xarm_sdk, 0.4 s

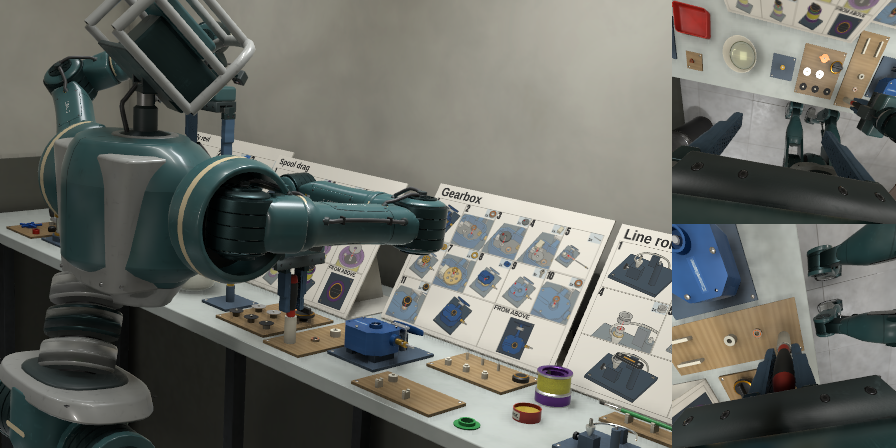R 348 21 879, 0 0 -100, -100 -2 0, 22. L 330 276 1131, 0 0 -100, 0 -100 0, 110. Base. Camera -811 -1435 1416, 64 74 -20, 76 -64 5
right.set_servo_cartesian([348.2, 21.3, 879.1, 179.9, -0.1, -88.7])
right.set_gripper_position(167)
left.set_servo_cartesian([330.5, 275.8, 1131.2, 180.0, 0.0, 0.0])
left.set_gripper_position(850)
base.move(0.0, 0.0, 0.0)

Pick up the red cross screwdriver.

right.set_servo_cartesian([348.2, 21.3, 888.1, 179.9, -0.1, -88.7])
right.set_gripper_position(3)
